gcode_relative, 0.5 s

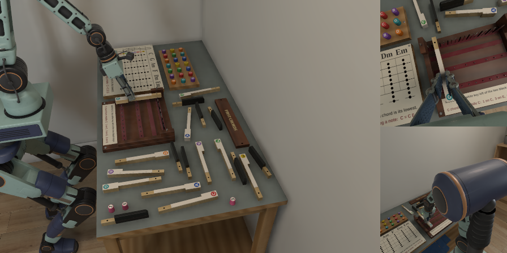R 432 15 74, 31 -2 -95, 0 -100 2, 12. Base. Camera 454 -1094 839, 15 74 -66, 98 -21 -1

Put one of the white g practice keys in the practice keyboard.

G91 G1 X-0.1 Y0.0 Z-12.5 A0.0 B0.0 C0.0 S0.0
